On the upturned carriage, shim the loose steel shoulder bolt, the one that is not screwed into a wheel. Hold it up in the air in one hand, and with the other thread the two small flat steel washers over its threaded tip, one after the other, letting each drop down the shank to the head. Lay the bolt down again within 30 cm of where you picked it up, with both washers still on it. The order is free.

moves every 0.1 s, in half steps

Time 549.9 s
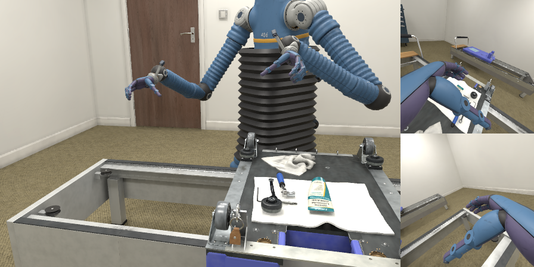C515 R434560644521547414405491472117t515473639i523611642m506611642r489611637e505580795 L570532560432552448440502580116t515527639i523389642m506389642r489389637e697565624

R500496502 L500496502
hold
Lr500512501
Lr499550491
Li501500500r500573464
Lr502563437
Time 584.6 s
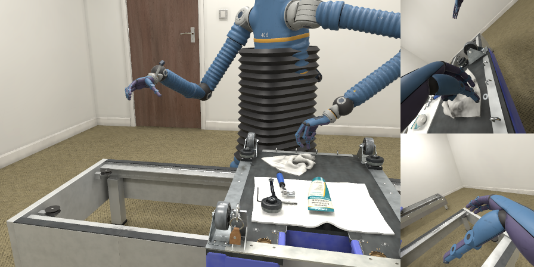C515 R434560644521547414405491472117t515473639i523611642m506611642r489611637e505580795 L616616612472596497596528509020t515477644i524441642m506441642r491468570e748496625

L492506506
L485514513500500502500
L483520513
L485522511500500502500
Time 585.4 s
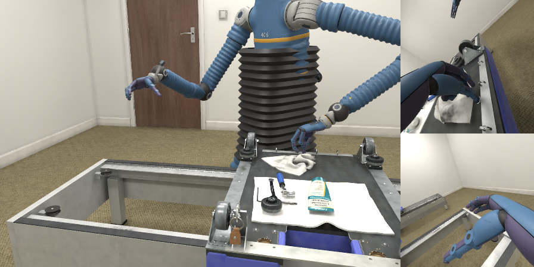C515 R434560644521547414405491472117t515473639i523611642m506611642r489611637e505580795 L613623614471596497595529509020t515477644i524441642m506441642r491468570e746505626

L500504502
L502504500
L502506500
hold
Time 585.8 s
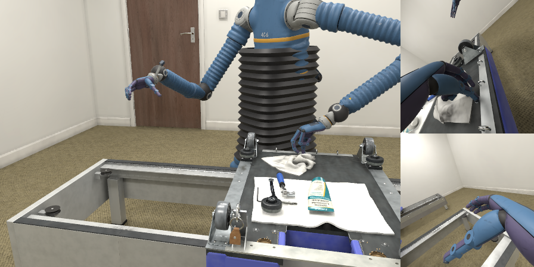C515 R434560644521547414405491472117t515473639i523611642m506611642r489611637e505580795 L612624614471596497595529509019t515475644i524441642m506441642r491468570e745505626

hold
hold
hold
Lt500502500
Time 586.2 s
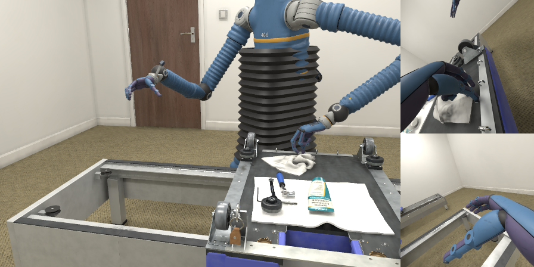C515 R434560644521547414405491472117t515473639i523611642m506611642r489611637e505580795 L612624614471596497595529509018t515475644i524441642m506441642r491468570e745505625

hold
Lt500503500
L510504499500498502500
L520502497
L532502492498496502500t499505500
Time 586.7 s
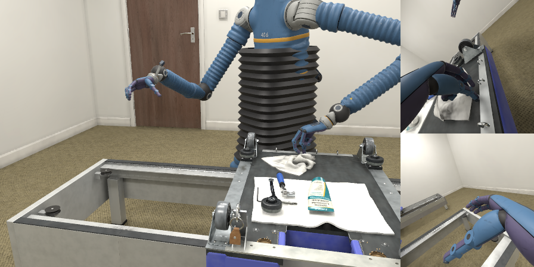C515 R434560644521547414405491472117t515473639i523611642m506611642r489611637e505580795 L614624614471596498595529509017t515473644i524441642m506441642r491468570e747505627

L537500490498496500500t499505500
L543500490500494500500t499506500
L545502487500494500500
L547502485500490500500t499506500
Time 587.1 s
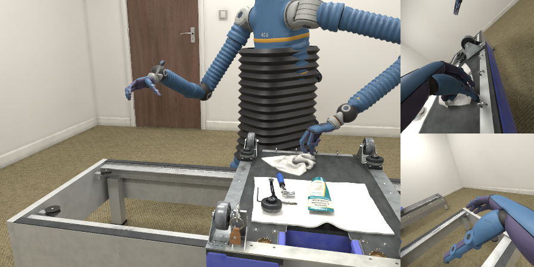C515 R434560644521547414405491472117t515473639i523611642m506611642r489611637e505580795 L623624612471596496595529513018t515474645i524441642m506441642r491468570e751502635

L547502481498486500500
L543502474498478500500t499507499
L536502466500472500500
L528502458500470500500t499507499
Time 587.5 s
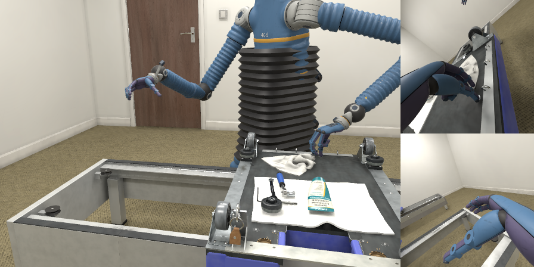C515 R434560644521547414405491472117t515473639i523611642m506611642r489611637e505580795 L631624606472596492592529527020t515476644i524441642m506441642r491468570e756503647

L520502455498468500500
L511502453498470500500t498506499
L505502450498474500500
L497502448498480500500t497505499
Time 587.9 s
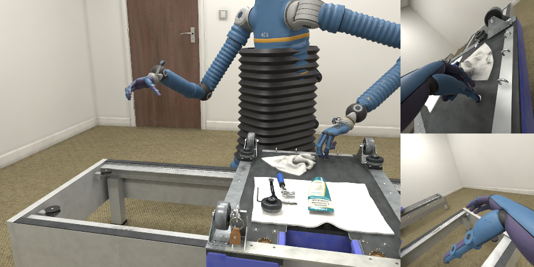C515 R434560644521547414405491472117t515473639i523611642m506611642r489611637e505580795 L634624596474596486584529546021t516477644i524441642m506441642r491468570e757509654

L491502452498484500500t496504499
L485502453498488500500
L485502453498490500500
L483502453498490500500t498502499
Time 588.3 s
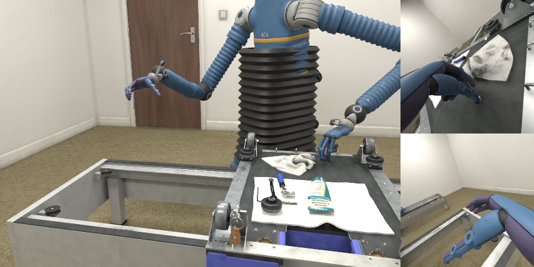C515 R434560644521547414405491472117t515473639i523611642m506611642r489611637e505580795 L631624585476596484579529554022t514478644i524441642m506441642r491468570e754513650

L483502455498490500500
L483502455498490502500e480522473
L483502453498492500500e480520471
L481502453498494500500t499502499e478520469
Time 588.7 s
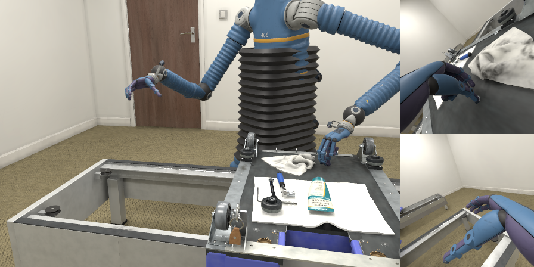C515 R434560644521547414405491472117t515473639i523611642m506611642r489611637e505580795 L627624576477596482576529559021t514477644i524441642m506441642r491468570e751515644

L481502455e478516467
L478502457498504500500t500502500
L474502461498512502500
L470502462498518502500
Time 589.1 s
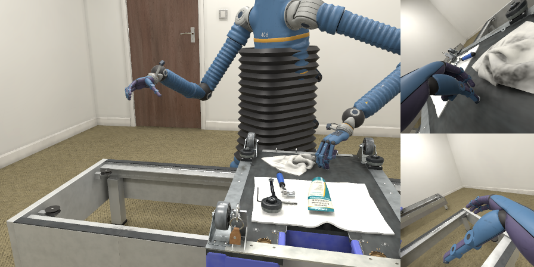C515 R434560644521547414405491472117t515473639i523611642m506611642r489611637e505580795 L622624567476596483577529557022t514478644i524441642m506441642r491468570e746515633

L468502464500520500500
L468504464500522500500t501499500
L468504464498524502500
L468504466498524502500t501498500
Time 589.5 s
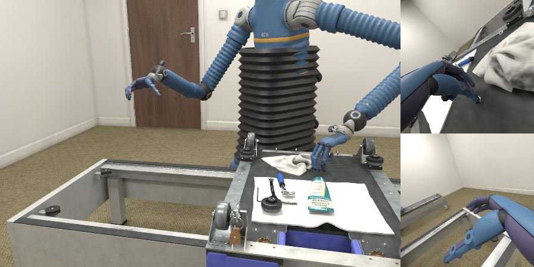C515 R434560644521547414405491472117t515473639i523611642m506611642r489611637e505580795 L615624559474596487585529543022t515478644i524441642m506441642r491468570e739508617

L468504466498522500500
L468504466498524500500t500498499
L466504466500526502500
L466504472500528502500
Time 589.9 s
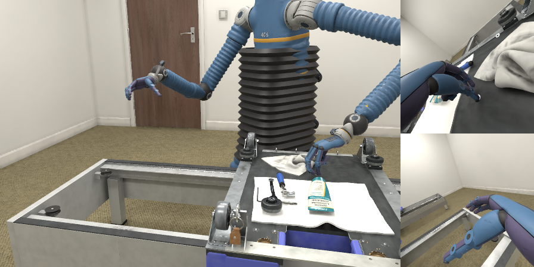C515 R434560644521547414405491472117t515473639i523611642m506611642r489611637e505580795 L608624552472596492592529527018t516474644i524441642m506441642r491468570e728502603

L467502478498530502500t498502500
L469502484498532502500
L471502486500532502500t498504500
L473502487500532500500t498503500
